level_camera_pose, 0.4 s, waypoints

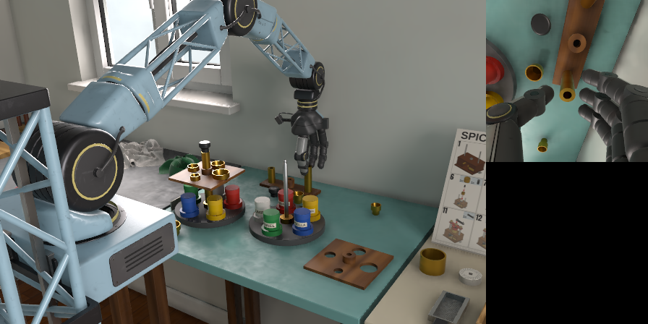R 168 611 1530, 0 100 -1, 46 0 89, 37, tips 0 -32 176, 30 30 178, 0 29 178, -30 30 178. Camera 713, -2 36 93, 100 5 0
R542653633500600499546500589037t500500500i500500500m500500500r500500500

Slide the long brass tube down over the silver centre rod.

R542656633500600500546500589005t500513500i500488500m500488500r500488500
